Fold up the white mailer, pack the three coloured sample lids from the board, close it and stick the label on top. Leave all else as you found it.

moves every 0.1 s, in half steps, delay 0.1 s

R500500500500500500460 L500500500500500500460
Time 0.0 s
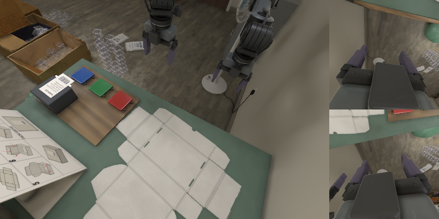C559 R507600368500600500413500550094e507564457 L577617352500600500413500550094e617570433

R487504501498500501460 L483500496498500501460
R468512504493498504460 L454502486495502503460
R447518507488498507500 L425504477492502506500
R436522507486498507500 L408504471490502508500
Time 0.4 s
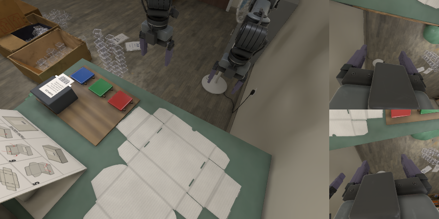C559 R500603368497600495413500549080e504565460 L568618349498600497414500550086e615570429

R430526507485498509460 L403504469488502507460
R428526508483498510460 L401504467488502507460
R425526510483498510460 L399504468487502509460
R423528509483498508463 L397502468487504509460
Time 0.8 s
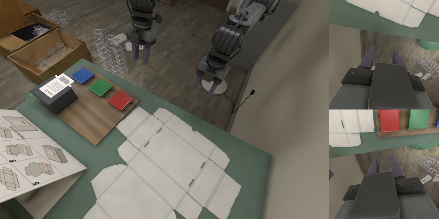C559 R485608370491598483412500548022e499567469 L546619342492599488414500552038e608569418

R423528509482496508500 L397502468487504509462
R423526509481496510500 L397504468487502509500
R425524510483498510500 L398504470487502509500
R428524508483498510500 L399502468485504509500
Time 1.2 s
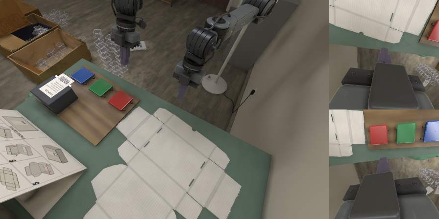C559 R468614372485594470411500545000e496569476 L524620335486597479416500554000e598566408

R434522506485498509500 L403502469487504509500
R444522509488498507500 L410502473490502508500
R453516507488498507500 L425502477490502506500
R462512505490498506500 L443500481492502506500
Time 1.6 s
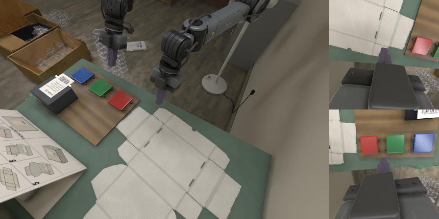C559 R455619373480590460410500544000e494569481 L505620328481594471417501555000e586560400

R477508502 L464502489
R491504502498500501500 L484500496498500501500
hold
hold
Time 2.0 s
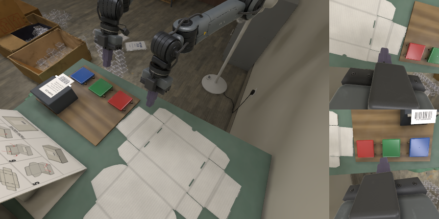C559 R452620373479588458410500543000e494569482 L500620327480593469417500556000e582558398

hold
B503500505
B509499517
B518499533
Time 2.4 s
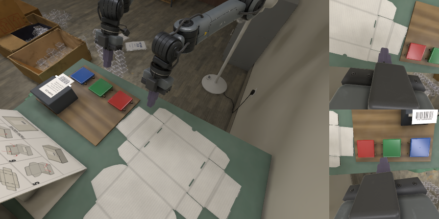C559 R453620370480588457409500542000e493569479 L502620324480593468416500554000e583558398

B527499547
B534499558
B538499566
B539500569
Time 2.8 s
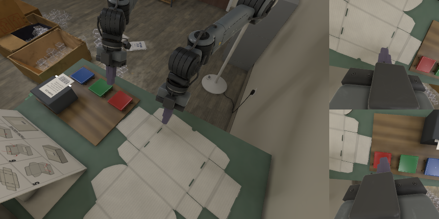C559 R464620340488588454403500526000e485569454 L520620303486593465408500539000e588558389

B537500567
B534499561
B529499551
B521499537
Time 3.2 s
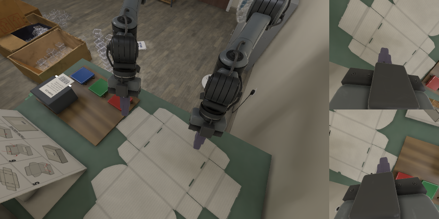C559 R482620310496588453400500507000e481569426 L545620284492593463402500521000e594558382

B512500521
hold
hold
hold
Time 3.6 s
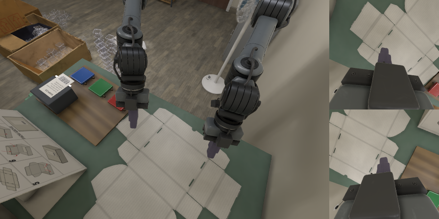C559 R487620304498588453400500503000e482569420 L550620281494593463402500517000e596558380

hold
hold
hold
hold
R500502500 L500502500
